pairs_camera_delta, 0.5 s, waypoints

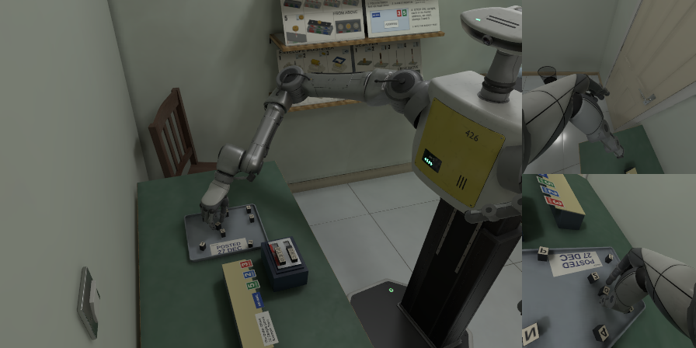R -147 165 1275, 0 79 61, -59 49 -64, 13, tips 15 30 134, 16 72 136, 7 46 80, -11 43 71. L 291 100 456, -75 51 42, -20 -78 59, 104, tips 9 10 133, 25 -112 135, 6 -113 135, -11 -113 131. Base. Camera 939, 0 -80 -61

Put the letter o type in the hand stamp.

R: position x=-1 y=+2 z=+2 rotation rx=-0.1 ry=+0.0 rz=+0.1 grip=-6 thumb thumb_x=+1 thumb_y=+4 thumb_z=+0 index index_x=+1 index_y=-6 index_z=+0 middle middle_x=+0 middle_y=+0 middle_z=+0 ring ring_x=+0 ring_y=+0 ring_z=+0 | L: position x=+0 y=+0 z=+0 | base forward=+0 left=+0 turn_left=+0.0
